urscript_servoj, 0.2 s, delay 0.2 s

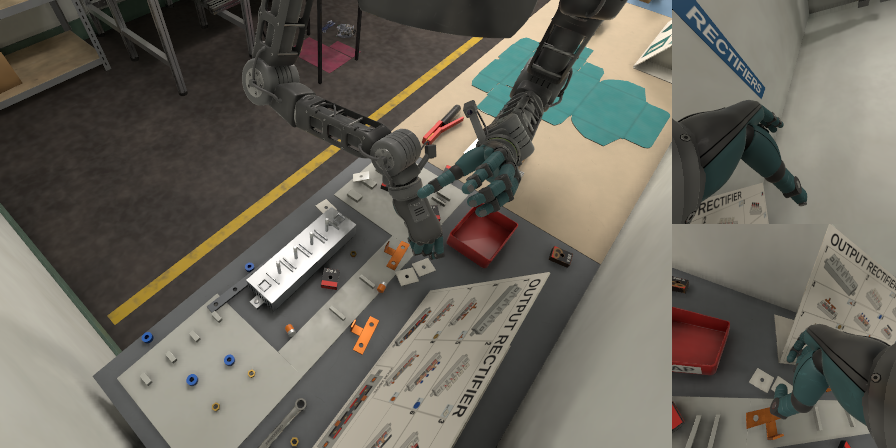R joints 15 18 -64 108 11 -62 27, 336 96 83, -7 7 -100, 72 70 0, 24, tips 16 20 106, 16 74 107, 6 43 74, -10 41 66. L joints -25 3 -15 134 35 0 5, 460 93 395, 77 -61 -15, -50 -44 -75, 96, tips 15 12 123, 21 -106 124, 4 -106 125, -13 -107 122. Torso joints 487. Base. Camera 843 51 805, -56 -16 -81, -31 95 3
servoj([0.2654, 0.3071, -1.1210, 1.8849, 0.1947, -1.0870, 0.4633]) # right
rq_move(192) # right
set_thumb([0.016, 0.020, 0.106]) # right
set_index([0.016, 0.074, 0.107]) # right
set_middle([0.006, 0.043, 0.074]) # right
set_ring([-0.010, 0.041, 0.066]) # right
servoj([-0.4313, 0.0530, -0.2587, 2.3403, 0.6144, -0.0065, 0.0792]) # left
rq_move(0) # left
set_thumb([0.015, 0.012, 0.123]) # left
set_index([0.021, -0.106, 0.124]) # left
set_middle([0.004, -0.106, 0.125]) # left
set_ring([-0.013, -0.107, 0.122]) # left
set_torso([0.487])
set_base([0.000, 0.000, 0.0000])

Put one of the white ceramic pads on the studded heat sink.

servoj([0.2116, 0.2143, -1.1488, 1.7135, 0.0750, -0.9775, 0.5255]) # right
rq_move(186) # right
set_thumb([0.016, 0.018, 0.107]) # right
set_index([0.016, 0.075, 0.108]) # right
set_middle([0.006, 0.043, 0.075]) # right
set_ring([-0.010, 0.040, 0.067]) # right
servoj([-0.4306, 0.0539, -0.2587, 2.3398, 0.6148, -0.0063, 0.0797]) # left
set_base([0.000, 0.000, -0.0001])
